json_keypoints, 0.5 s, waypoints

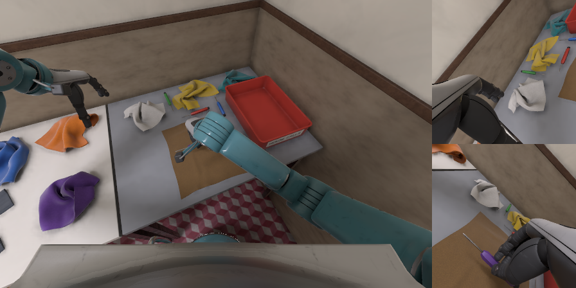R 452 65 84, 5 2 -100, 91 40 5, 5, tips 15 36 124, 21 56 126, 4 56 125. L 481 335 220, 0 0 -100, -100 0 0, 96, tips 15 12 123, 21 -106 124, 4 -106 125. Base. Head 0 57. Camera 144 0 555, 54 0 -84, 0 -100 0
{"right": {"points": [446.5, 62.5, 204.2, 441.0, 60.3, 83.7, 463.7, 70.3, 85.0], "thumb": [15.1, 35.8, 124.3], "index": [21.2, 55.8, 125.7], "middle": [3.6, 55.6, 125.5]}, "left": {"points": [481.3, 334.4, 340.2, 423.1, 334.6, 220.3, 539.1, 334.7, 220.1], "thumb": [15.1, 12.0, 123.1], "index": [21.2, -105.6, 124.3], "middle": [4.1, -106.2, 125.3]}, "base": [0.0, 0.0, 0.000], "head": [-0.001, 1.000]}

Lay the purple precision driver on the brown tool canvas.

{"right": {"points": [446.2, 62.5, 204.5, 442.9, 61.2, 84.1, 461.2, 69.3, 85.2], "thumb": [15.9, 42.7, 122.3], "index": [20.8, 51.4, 124.3], "middle": [3.7, 53.4, 124.6]}, "left": {"points": [480.9, 334.4, 340.4, 422.8, 334.6, 220.5, 538.8, 334.7, 220.3]}, "base": [79.3, 8.2, -0.017]}
